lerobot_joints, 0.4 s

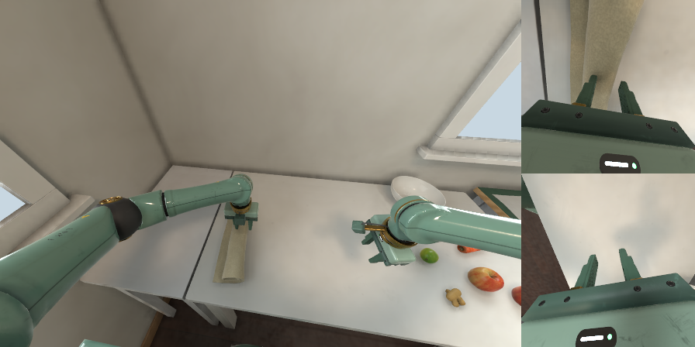R joints 89 61 -110 121 88 -79 -11, 402 -272 157, 14 0 -99, 98 17 14, 39. L joints 62 25 -80 82 91 -98 90, 479 124 74, 0 0 -100, 6 -100 0, 40. Torso joints 371. Base. Head 8 42. Camera 137 11 659, 74 10 -67, 14 -99 0
{"right_j1.pos": 89.3, "right_j2.pos": 60.7, "right_j3.pos": -109.6, "right_j4.pos": 121.2, "right_j5.pos": 88.3, "right_j6.pos": -79.5, "right_j7.pos": -10.5, "right_grip.pos": 36, "left_j1.pos": 62.1, "left_j2.pos": 24.7, "left_j3.pos": -79.7, "left_j4.pos": 82.4, "left_j5.pos": 90.7, "left_j6.pos": -98.5, "left_j7.pos": 90.3, "left_grip.pos": 36, "t1.pos": 370.7, "forward.pos": 0.0, "left.pos": 0.0, "turn_left.pos": 0.0, "pan.pos": 7.9, "tilt.pos": 42.0}

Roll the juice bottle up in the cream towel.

{"right_j1.pos": 89.3, "right_j2.pos": 60.6, "right_j3.pos": -109.6, "right_j4.pos": 121.1, "right_j5.pos": 88.4, "right_j6.pos": -79.5, "right_j7.pos": -10.5, "right_grip.pos": 36, "left_j1.pos": 61.1, "left_j2.pos": 28.2, "left_j3.pos": -79.1, "left_j4.pos": 83.7, "left_j5.pos": 90.3, "left_j6.pos": -97.2, "left_j7.pos": 87.8, "left_grip.pos": 37, "t1.pos": 370.5, "forward.pos": 0.2, "left.pos": 0.0, "turn_left.pos": 0.0, "pan.pos": 8.0, "tilt.pos": 41.9}
